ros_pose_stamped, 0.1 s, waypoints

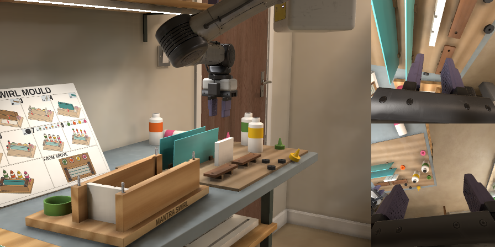R 250 -500 516, 0 0 -100, -49 -87 0, 94. L 261 -19 176, 0 1 -100, -88 48 0, 32. Base. Camera 307 1485 388, 4 -99 -16, -100 -4 0
right_pose: {position: {x: 0.2500, y: -0.5003, z: 0.5161}, orientation: {x: 0.967, y: -0.253, z: 0.000, w: 0.002}}
right_gripper: {position: 0.0940}
left_pose: {position: {x: 0.2615, y: -0.0192, z: 0.1762}, orientation: {x: -0.509, y: 0.861, z: 0.002, w: 0.003}}
left_gripper: {position: 0.0319}
base: {forward: 0.0000, left: 0.0000, turn_left: 0.000}

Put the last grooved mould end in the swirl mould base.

right_pose: {position: {x: 0.2497, y: -0.5002, z: 0.5162}, orientation: {x: 0.967, y: -0.254, z: 0.003, w: -0.003}}
left_pose: {position: {x: 0.2547, y: -0.0332, z: 0.1442}, orientation: {x: -0.508, y: 0.861, z: 0.001, w: 0.002}}
base: {forward: 0.0000, left: -0.0002, turn_left: 0.000}
